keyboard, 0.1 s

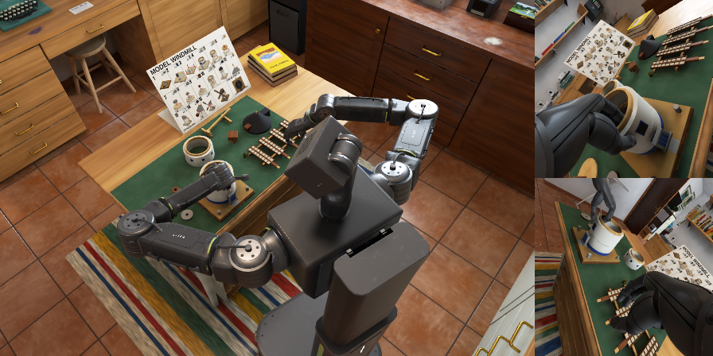R 67 1064 966, 0 100 0, -99 0 16, 23, tips 12 21 105, 20 57 106, 5 58 106, -8 34 55, -18 33 49. L -195 1094 805, -3 100 1, 31 2 -95, 10, tips 13 -26 105, 17 -49 105, 3 -47 105, -11 -49 103, -23 -64 92. Base. Camera 1226, -3 80 60, 100 3 0

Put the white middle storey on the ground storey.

R> x1 L> r4 z24 thumb 0 6 1 index 0 -6 1 middle 0 -6 1 ring 0 -7 0 little 0 -5 -1
